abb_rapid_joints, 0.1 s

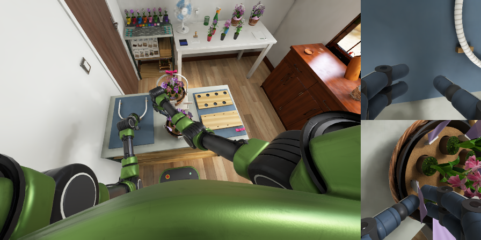R joints -31 31 60 6 -83 150, 546 31 161, -26 -43 -87, -43 -76 50, 2, tips 0 -10 145, 12 8 146, -12 9 147. L joints 9 -6 98 15 -46 156, 526 267 107, 15 2 -99, 98 -15 15, 28, tips 0 23 146, 12 -22 147, -12 -22 147. Torso joints 818. Base. Camera 96 -6 963, 45 -6 -89, -13 -99 0
T_ROB_R: MoveAbsJ [-30.9,31.5,60.1,5.5,-83.0,150.5], vmax, fine, tool0;
T_ROB_R: g_MoveTo 1.5;
T_ROB_R: Set_thumb [0.0,-10.1,144.9];
T_ROB_R: Set_index [11.5,8.0,146.2];
T_ROB_R: Set_middle [-11.5,9.1,146.7];
T_ROB_L: MoveAbsJ [8.6,-5.7,97.8,15.4,-45.6,156.2], vmax, fine, tool0;
T_ROB_L: g_MoveTo 28.0;
T_ROB_L: Set_thumb [0.0,23.2,145.9];
T_ROB_L: Set_index [11.5,-22.0,146.9];
T_ROB_L: Set_middle [-11.5,-21.8,146.5];
Set_torso [817.7];
Set_base [0.0,0.0,0.0];

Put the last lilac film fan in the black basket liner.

T_ROB_R: MoveAbsJ [-30.8,31.7,58.9,5.7,-82.1,149.9], vmax, fine, tool0;
T_ROB_R: g_MoveTo 0.1;
T_ROB_R: Set_thumb [0.0,-2.9,141.4];
T_ROB_R: Set_index [11.5,2.2,143.8];
T_ROB_R: Set_middle [-11.5,2.4,144.1];
T_ROB_L: g_MoveTo 27.9;
T_ROB_L: Set_thumb [0.0,23.4,146.0];
T_ROB_L: Set_index [11.5,-22.1,146.8];
T_ROB_L: Set_middle [-11.5,-22.1,146.5];
Set_base [0.0,0.1,0.0];
